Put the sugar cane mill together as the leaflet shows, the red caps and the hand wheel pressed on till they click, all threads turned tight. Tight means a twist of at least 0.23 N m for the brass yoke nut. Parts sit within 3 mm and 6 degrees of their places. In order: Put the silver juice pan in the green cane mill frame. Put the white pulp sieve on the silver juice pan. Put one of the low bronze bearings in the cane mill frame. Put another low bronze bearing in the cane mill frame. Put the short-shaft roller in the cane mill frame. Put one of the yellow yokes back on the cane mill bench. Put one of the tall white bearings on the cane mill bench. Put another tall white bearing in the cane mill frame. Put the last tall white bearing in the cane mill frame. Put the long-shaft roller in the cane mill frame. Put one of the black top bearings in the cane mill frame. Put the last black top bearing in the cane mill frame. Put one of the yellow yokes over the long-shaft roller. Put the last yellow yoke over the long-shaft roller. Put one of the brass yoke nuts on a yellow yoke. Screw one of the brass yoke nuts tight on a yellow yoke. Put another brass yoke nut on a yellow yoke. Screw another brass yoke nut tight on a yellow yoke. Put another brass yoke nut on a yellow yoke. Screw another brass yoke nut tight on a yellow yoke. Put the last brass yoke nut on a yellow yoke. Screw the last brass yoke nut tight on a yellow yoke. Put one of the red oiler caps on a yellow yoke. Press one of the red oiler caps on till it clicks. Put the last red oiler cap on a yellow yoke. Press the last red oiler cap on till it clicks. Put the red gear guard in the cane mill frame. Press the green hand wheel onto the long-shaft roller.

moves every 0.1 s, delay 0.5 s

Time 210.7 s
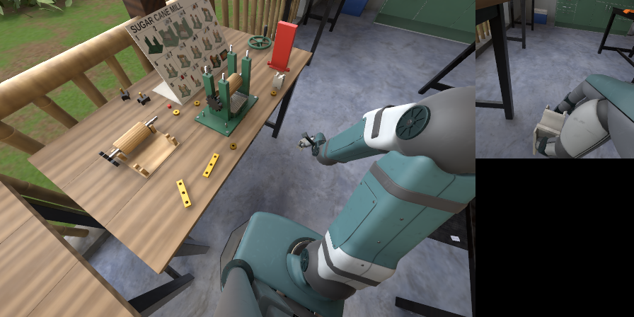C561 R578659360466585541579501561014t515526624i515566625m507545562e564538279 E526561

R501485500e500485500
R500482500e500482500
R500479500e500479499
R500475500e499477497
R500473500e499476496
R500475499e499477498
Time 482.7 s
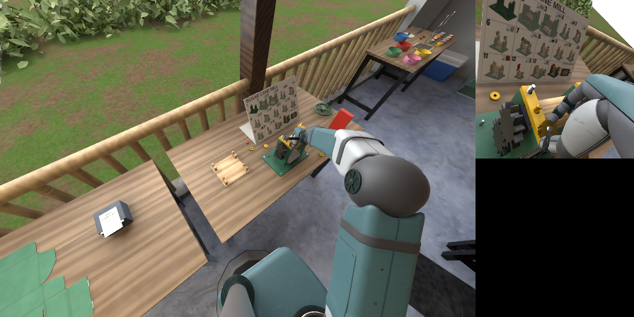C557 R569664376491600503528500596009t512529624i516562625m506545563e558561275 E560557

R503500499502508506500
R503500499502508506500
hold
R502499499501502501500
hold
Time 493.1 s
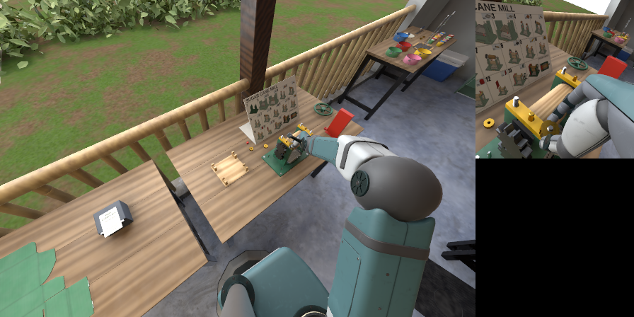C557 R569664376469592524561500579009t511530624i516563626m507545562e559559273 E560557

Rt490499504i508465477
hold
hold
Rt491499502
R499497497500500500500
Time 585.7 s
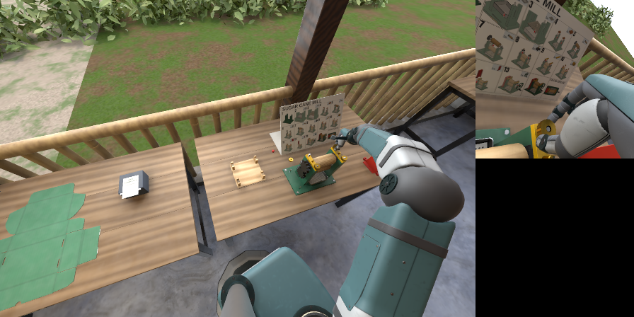C557 R624663372503600498540501592010t516528624i516563625m507545563e580570275 E560557

Rt499487500i499516500m500498507
Ri499511500m500498507
Rm500500506
Rm500501505
hold
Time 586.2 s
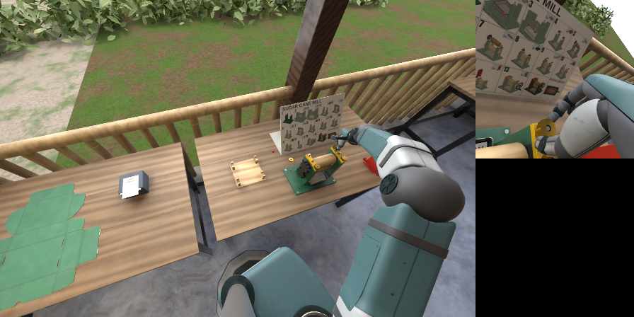C557 R624663372503600498540501592014t516526624i516566625m507545563e580570274 E560557

R499500498
R498500496499501501500
R498499495
R498499495499501502500
R498500495499502502500
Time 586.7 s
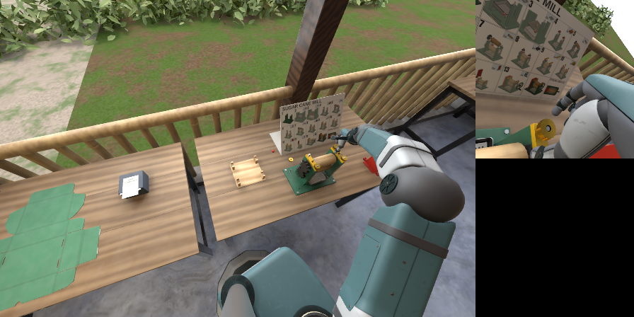C557 R624663372503600498540501592033t515513624i515581625m507543571e580570274 E560557

R497500495
R497500495499501501500
R498499495499501501500
R498500494499502502500
R498500494
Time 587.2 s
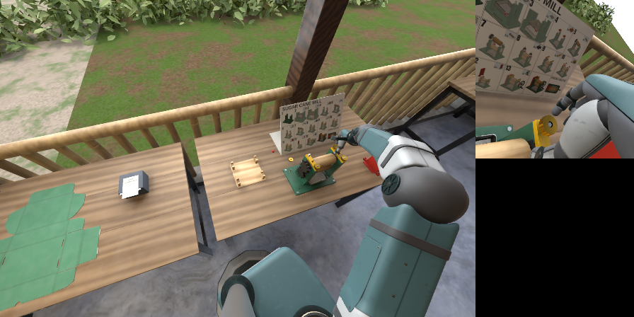C557 R623663370501600497541502591034t515512624i515581625m507544574e579568274 E560557

R500500494i500496500
R503500494499501500500i500493500
R504500493i500491500
R504501493500501500500i500489500
R502501493500501500500i500488500
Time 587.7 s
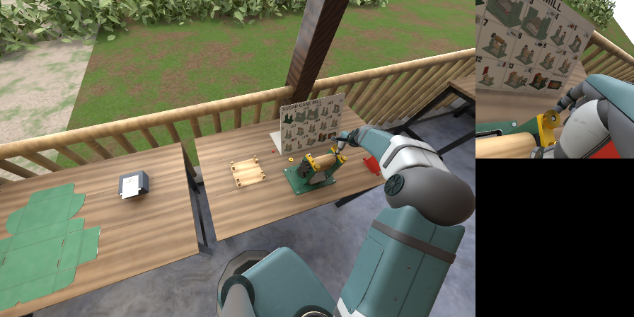C557 R621663367498600495544505590036t515512624i515584625m507544574e579566272 E560557

R500500493i501487500
R499500493
R497500493i502488500
R494499495
R493499497i502493499
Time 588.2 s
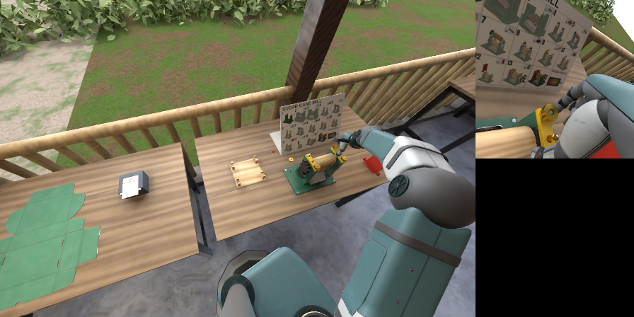C557 R622663365498600495545505589038t515512624i515587625m507544574e579565271 E560557

R492500499
R492500500500499500500i502500500
R493500502i502503501
R493501503500498500500i502506501
R493501504i501508501
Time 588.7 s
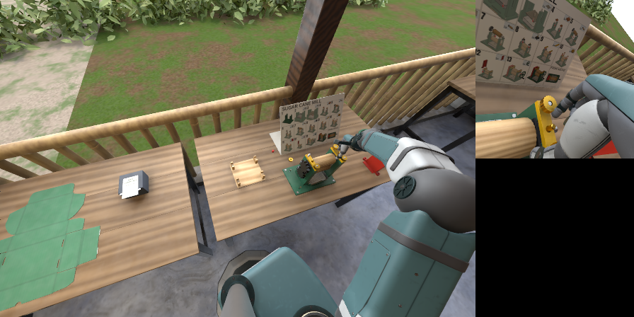C557 R622663362498600495546505589032t515512624i514576625m507544574e579563270 E560557

R494501504i500510501
R495501505499499500500i500512501
R496501507i500514501
R497502508500499500500i499515500
R499502508i499516500
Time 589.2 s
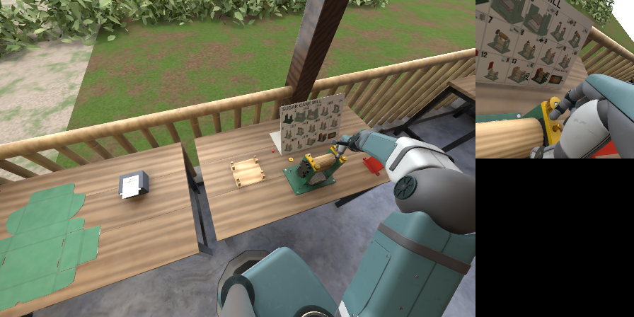C557 R619662362498600495544505589029t515513624i516571625m507544574e578562270 E560557

R502501507i498517500
R505501506500500500500i497516500
R507501505
R507501504i497506499
R507500502500501500500i497501499
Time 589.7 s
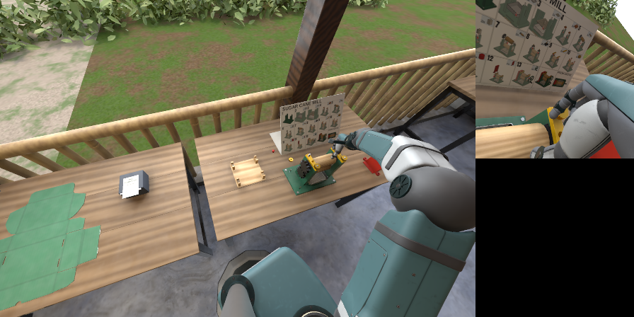C557 R617662364498600495543506590031t515513624i517573625m507544574e577563271 E560557

R507500500i499495500
R507500499500501500500i500492500
R506500499500501500500i501490501
R506500498500501500500i501490500
R505500496500501500500i501489500
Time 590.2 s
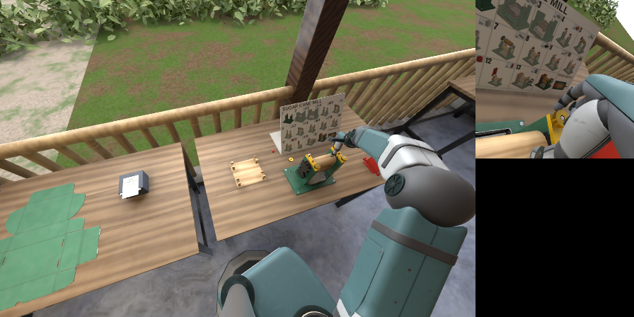C557 R618663367498600495542506590040t515513624i515591625m507544574e578565272 E560557

R504500494500501500500i501489500
R504500493500501500500i501489500
R504500493500501500500i501488500
R501500492i501486500
R499500492
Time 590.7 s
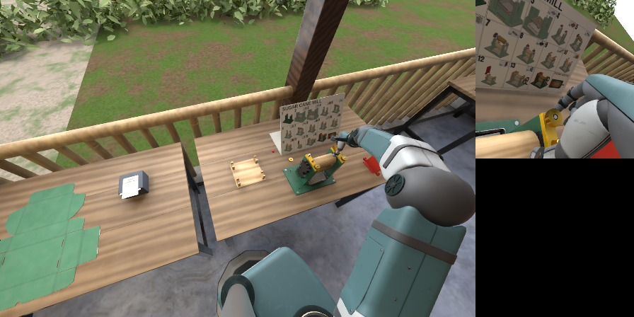C557 R620663367498600495543506590038t515512624i515587625m507544574e579566272 E560557

R497500493i501487499
R495499494i502489499
R493499496
R493500498
R493500499i501500500
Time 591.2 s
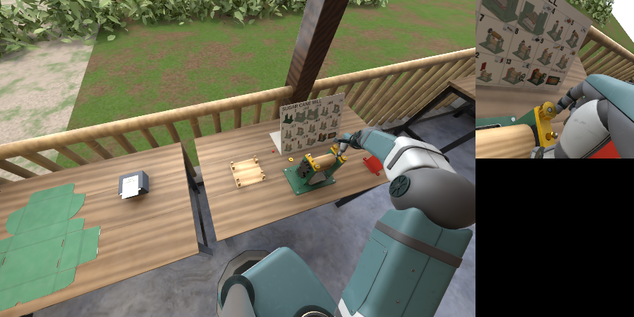C557 R623663364498600495545505589036t515513624i515584625m507544574e579565271 E560557

R492500500500499500500i501503501
R492500502i501506501
R493500503500499500500i500508501
R494501504499498500500i500510501
R493501505i500512501
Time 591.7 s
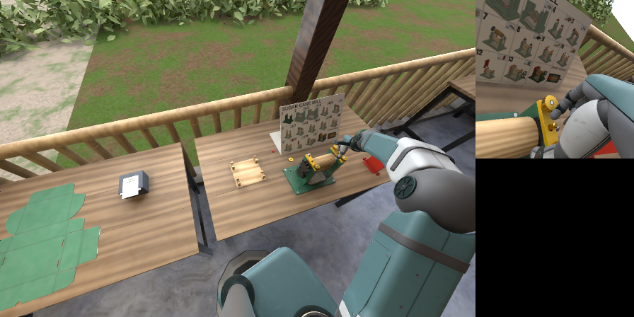C557 R622663362498600495545505589030t515513624i515572624m507544574e579563270 E560557

R494501506500499500500i500514501
R496502507500499500500i500515501
R498502508i499516501
R499502508500499500500i499518500
R501501508i498519500
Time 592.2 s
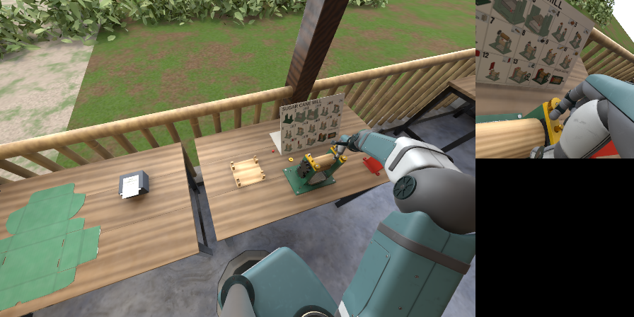C557 R619662362498600495544505589029t515513624i516571625m507544574e578562270 E560557

R505501507i498519499
R507501505i497513499
R507500503i497506499
R506499502500501500500i498497500
R506500500i501490500
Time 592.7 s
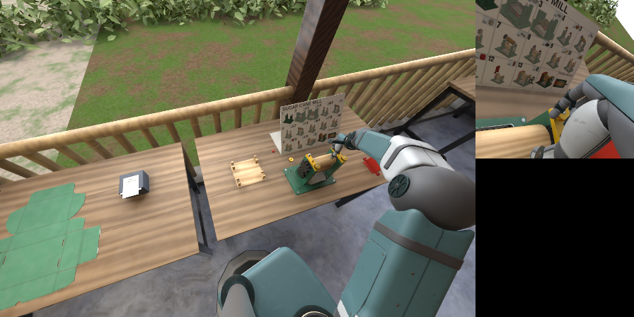C557 R617663364498600495542506590031t515513624i517575626m507544574e577563271 E560557

R506500499500501500500i501489500
R506500499i501489500
R506500497500501500500i500489500
R505500495i500489500
R504500494500501500500i500488500
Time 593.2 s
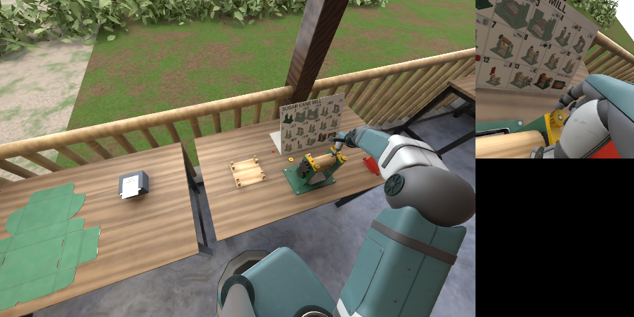C557 R619663367498600495542506590041t515512624i514593625m507544574e578565272 E560557

R504500493500502500500i500487500
R503500492i501486500
R501500492i501486500
R498500493i502487500
R496500493i502489500
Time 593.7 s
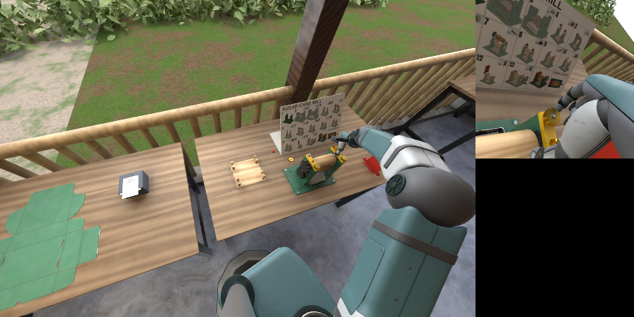C557 R621663366498600495544505590037t515512624i515587625m507544574e579566272 E560557

R495500494
R493500497
R492500499i502499499
R492500499500499500500i501502500
R492500500i501505500
